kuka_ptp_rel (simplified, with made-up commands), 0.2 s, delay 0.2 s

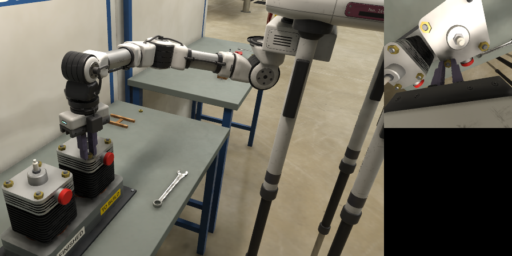R joints -24 98 -85 68 -85 97 109, 564 537 224, 0 0 -100, -26 -96 0, 16. Torso joints 668. Base. Camera 100 1104 695, 28 -83 -48, -93 -36 8

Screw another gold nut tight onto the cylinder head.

PTP_REL {A1 -0.38, A2 -0.40, A3 0.65, A4 -0.40, A5 -0.80, A6 0.91, A7 12.93}
GRIP(0.0)
